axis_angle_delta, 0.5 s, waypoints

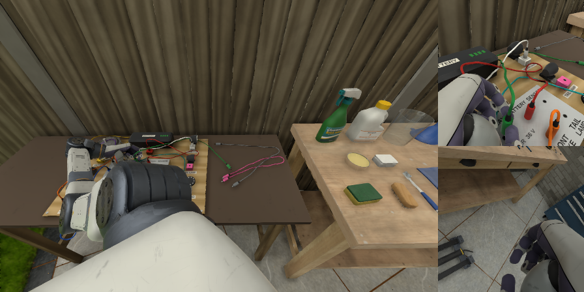R 392 -471 1092, 0 0 -100, 100 0 0, 6, tips 18 32 106, 18 62 108, 7 44 74, -10 40 66, -22 39 59. L 47 680 876, 41 -57 -71, -85 -52 -8, 0, tips 18 -35 105, 19 -57 107, 7 -45 62, -10 -44 55, -22 -42 51. Base. Head 58 43. Camera 93 70 1447, 38 62 -69, 85 -52 0

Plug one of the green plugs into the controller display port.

right position: 0.0 0.0 0.0; gripper: 0.7; thumb: 0.0 0.0 0.0; index: 0.0 0.0 0.0; middle: 0.0 0.0 0.0; ring: 0.0 0.0 0.0; little: 0.0 0.0 0.0
left position: 0.0 0.1 -0.5; rotation: 0.68 0.73 -0.03 0.1; gripper: 0.0; thumb: 0.1 -0.5 -0.2; index: 0.1 0.6 -0.3; middle: 0.0 0.0 0.1; ring: 0.0 0.0 0.0; little: 0.0 0.0 0.0
base: 0.0 0.0 0.0
head: -0.1 0.0
